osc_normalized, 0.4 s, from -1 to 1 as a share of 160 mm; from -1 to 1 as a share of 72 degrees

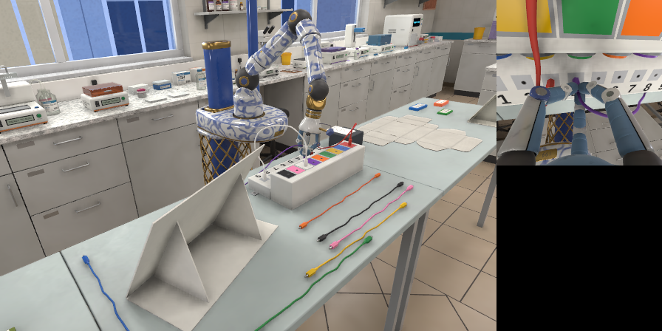R 455 -51 81, -8 -17 -98, -46 -87 19, 0, tips 0 -11 144, 6 2 146, -5 4 146. Base. Camera 1217 -991 593, -69 58 -42, 66 75 -4

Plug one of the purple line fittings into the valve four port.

[-0.003, -0.003, 0.003, 0.000, 0.000, 0.000, 0.93, 0.000, -0.030, 0.016, 0.032, 0.017, 0.024, -0.030, 0.018, 0.027, 0.000, 0.000, 0.000]
